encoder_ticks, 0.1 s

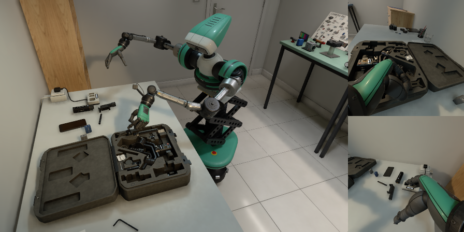R joints -52 97 92 98 99 -60 47, 613 -367 971, 19 57 -80, 94 -33 -1, 96, tips 15 -12 123, 21 106 124, 4 106 125, -13 107 122, -28 104 102. L joints 91 20 -60 74 13 -88 128, 793 141 860, 67 -22 -71, -29 -96 2, 0, tips 25 -46 84, 17 -50 125, 6 -44 76, -10 -41 67, -22 -38 62. Torso joints 93. Base. Camera 1183 1031 1615, -49 -65 -58, -81 59 2
1460,3149,3095,3158,3174,1367,2581,96,15,-12,123,21,106,124,4,106,125,-13,107,122,-28,104,102,3086,2275,1371,2894,2200,1048,3506,0,25,-46,84,17,-50,125,6,-44,76,-10,-41,67,-22,-38,62,93,0,0,2048

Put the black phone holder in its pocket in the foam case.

1460,3149,3095,3158,3173,1367,2581,96,15,-12,123,21,106,124,4,106,125,-13,107,122,-28,104,102,3088,2274,1372,2892,2204,1044,3501,0,21,-44,81,17,-48,124,6,-44,74,-10,-41,67,-22,-39,59,93,0,0,2048
